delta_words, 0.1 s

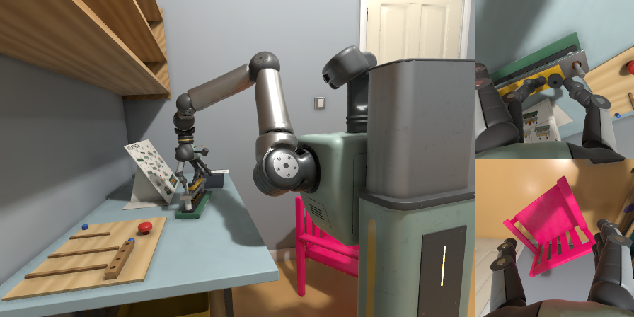R 627 204 1188, 0 100 0, -96 0 -27, 126, tips 0 -75 145, 23 74 147, 0 74 147, -23 74 147. L -197 217 888, 0 100 0, -54 0 -84, 28, tips 0 23 145, 23 -101 131, 0 -22 146, -23 -102 129. Base. Camera 338, -1 15 99, 100 6 0

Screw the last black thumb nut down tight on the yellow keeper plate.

R right 0 tipaway 0 L right 0 tipaway 0 close 2t500499500i500498499m500500501r500500500
